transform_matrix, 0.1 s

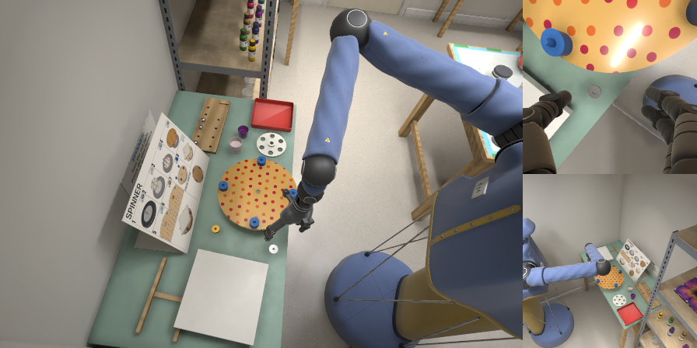R 604 129 86, 10 14 -99, -68 -72 -17, 111, tips 0 -71 177, 15 63 178, -15 62 178. Base. Camera 599 550 1114, 14 -50 -85, -93 -37 6
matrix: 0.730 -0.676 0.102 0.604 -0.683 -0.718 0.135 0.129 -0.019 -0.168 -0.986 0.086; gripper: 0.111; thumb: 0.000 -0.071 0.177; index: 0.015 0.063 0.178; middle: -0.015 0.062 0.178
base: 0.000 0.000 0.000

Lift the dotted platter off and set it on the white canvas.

matrix: 0.744 -0.653 0.145 0.601 -0.668 -0.718 0.195 0.103 -0.023 -0.242 -0.970 0.090; gripper: 0.093; thumb: 0.000 -0.063 0.177; index: 0.015 0.051 0.178; middle: -0.015 0.049 0.178
